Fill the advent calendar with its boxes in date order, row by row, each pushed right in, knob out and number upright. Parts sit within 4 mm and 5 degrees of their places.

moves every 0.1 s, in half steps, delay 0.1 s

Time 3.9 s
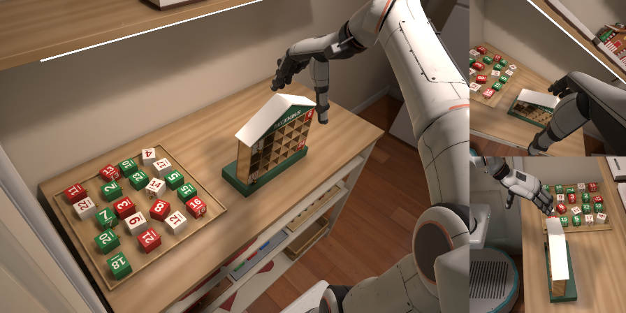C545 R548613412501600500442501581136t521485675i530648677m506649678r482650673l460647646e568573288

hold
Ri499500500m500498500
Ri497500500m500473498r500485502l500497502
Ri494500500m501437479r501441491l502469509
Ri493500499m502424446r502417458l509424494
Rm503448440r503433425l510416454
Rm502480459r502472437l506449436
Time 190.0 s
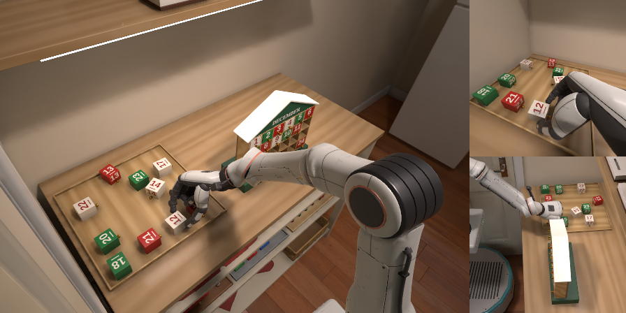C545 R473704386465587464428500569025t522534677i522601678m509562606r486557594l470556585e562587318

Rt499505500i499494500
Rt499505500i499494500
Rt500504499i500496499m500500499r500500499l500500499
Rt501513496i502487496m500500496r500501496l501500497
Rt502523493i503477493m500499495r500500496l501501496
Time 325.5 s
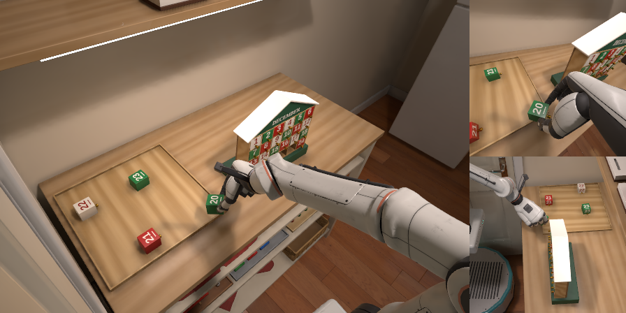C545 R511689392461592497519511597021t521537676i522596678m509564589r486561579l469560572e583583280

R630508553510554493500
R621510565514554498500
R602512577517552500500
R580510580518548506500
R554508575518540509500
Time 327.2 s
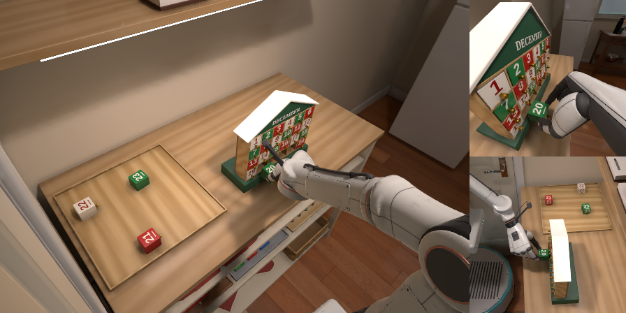C545 R547693421466585539575500566021t521537676i522596678m509564589r486561579l469560572e576582291

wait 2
R494496505500502497500
R484496511498504496500
R480496513498504496500t504525493
R487500510
R490500510500502500500
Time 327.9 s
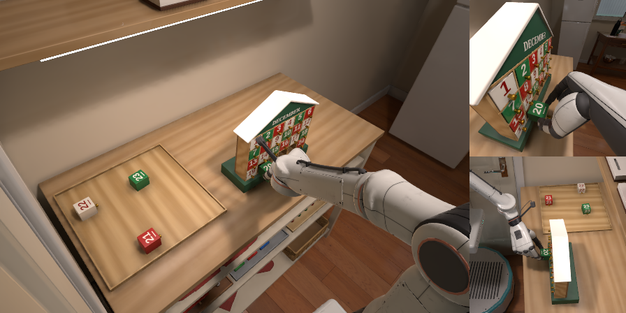C545 R544692423469587539577499564021t522537676i522596678m509564589r486561579l469560572e575582295

R492502507502504501500
R495502506502504501500
R496502505
hold
hold
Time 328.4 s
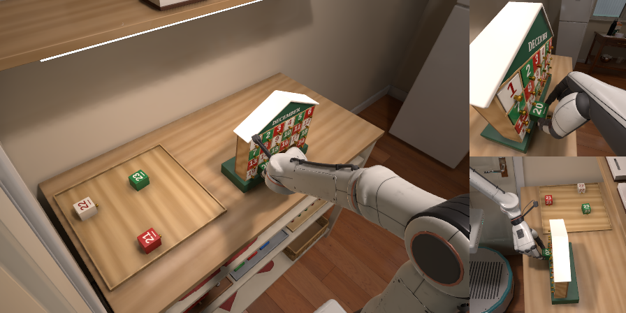C545 R543693424470586540578499562021t521537676i522596678m509564589r486561579l469560572e574582296

R492502511500502500500t504528493i503473492
R484504518t505528492i504473491
R480504523
R482506521
R486504515t505528492i504473492
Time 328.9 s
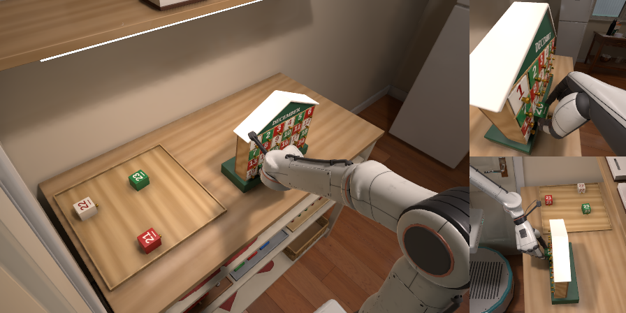C545 R540693427470587540579499561021t521537676i522596678m509564589r486561579l469560572e572582300

hold
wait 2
R499502502t503514497i502486497
R501500498t501500500i500499500
R502500497t500499500i500501500
R505500494t500499500i500501500
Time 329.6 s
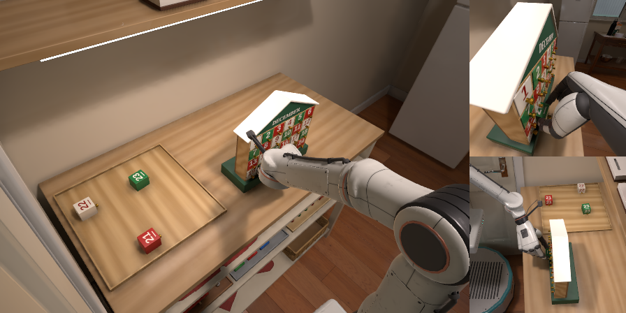C545 R540692428470586540579499561023t521536676i521597678m509564589r486561579l469560572e572582300

R517498480499494502500t500498500i500501500
R525496466499486502500t500497500i500502500
R513496462499482502500t500495500i500504500m500498506r500498505l501498504
R492498467500480500500m500497510l500498504
R476500472500480500500i501502500m500497511r500496506l501497508
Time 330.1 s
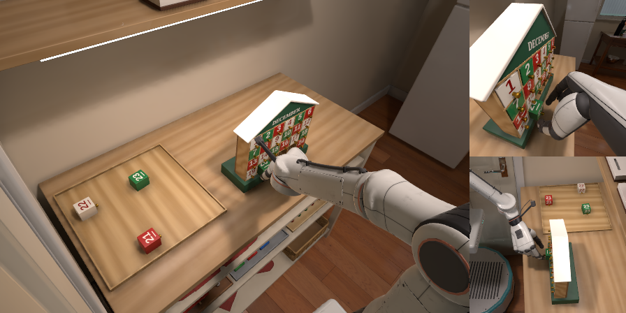C545 R542692421465586536572500569029t521532676i521602678m509563593r486559582l469558574e577582291

R470500480500482500500t501499500m500500509r500498508l500499505
R470506497498488499500m500500503l500500504
R476510515m500501503r500501505l501500502
R481510526m499501503r500500503l501500502
R477506530500498503500l501500502
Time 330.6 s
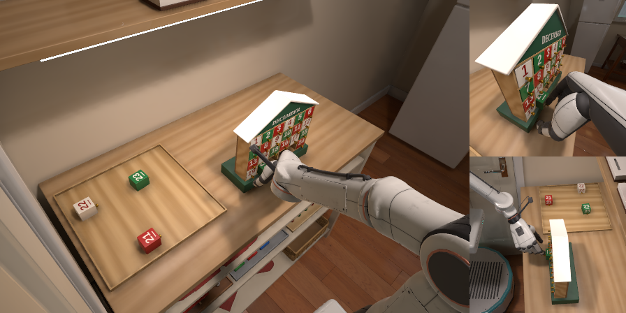C545 R536694419463587532565500576030t521530676i520602678m509561603r486557592l469556582e576582293

R477502530l500500502
R482500524i501502501m500500501r500500501l500499502
R488500516
Rl501499501
Ri502504501
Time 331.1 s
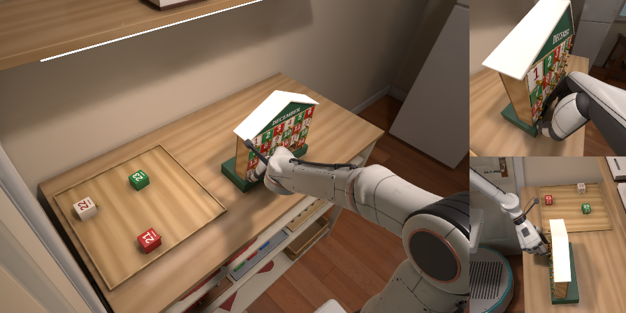C545 R533694424462587532565500576029t521530676i521601678m509561605r486557594l470555585e574582297

hold
Ri502505501
R502500497
R509500484500494500500i502506501
R509498464494490498500
R500496440488484496500i499499500
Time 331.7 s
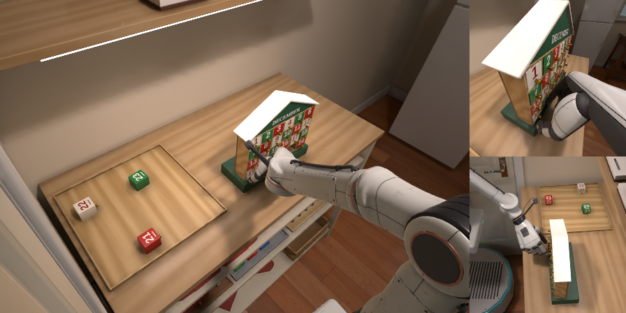C545 R534695421462587531563500578032t521530676i523606679m509562605r486557594l470555585e575582293

R479492422485476496500i499497499
R456492412484466495500i499497499
R433492415485456496500
R418492426487450498500
R407494438490448500500
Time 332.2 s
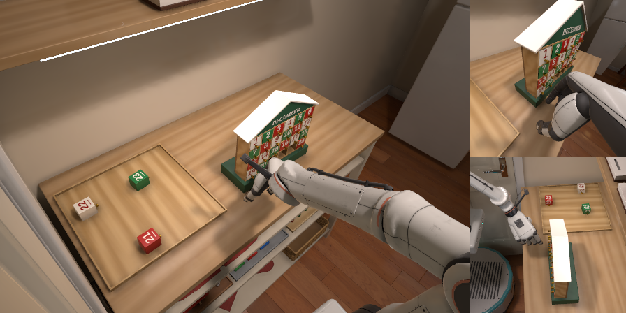C545 R523693399460591509539508592031t521530676i522603678m509562605r486557594l470555585e582583281

R402494447492446501500
R401494456493448502500
R398492463495448506500
R396494465497448508500
R400494467498450509500
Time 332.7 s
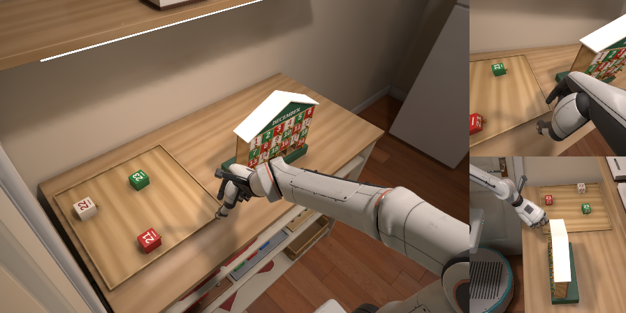C545 R497691386462591485493513599031t521530676i522603678m509562605r486557594l470555585e579582288

R402496467500452510500
R401496469502454514500
R408500469502456517500
R413502470502458517500
R426508475505462516500
